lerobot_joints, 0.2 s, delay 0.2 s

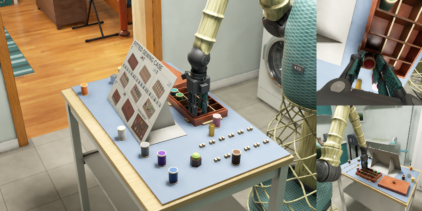R joints 148 -6 3 125 9 -22 96, 592 -169 70, 0 0 -100, -99 15 0, 34. Torso joints 605. Base. Camera 1631 1027 1032, -49 -70 -51, -81 59 -3
{"j1.pos": 147.9, "j2.pos": -6.0, "j3.pos": 3.1, "j4.pos": 125.5, "j5.pos": 9.1, "j6.pos": -22.3, "j7.pos": 95.7, "grip.pos": 31, "t1.pos": 605.4, "forward.pos": 0.0, "left.pos": 0.0, "turn_left.pos": 0.0}

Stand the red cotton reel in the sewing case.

{"j1.pos": 150.6, "j2.pos": -4.1, "j3.pos": 1.5, "j4.pos": 126.0, "j5.pos": 7.1, "j6.pos": -24.6, "j7.pos": 95.2, "grip.pos": 31, "t1.pos": 605.4, "forward.pos": 0.0, "left.pos": 0.0, "turn_left.pos": 0.0}
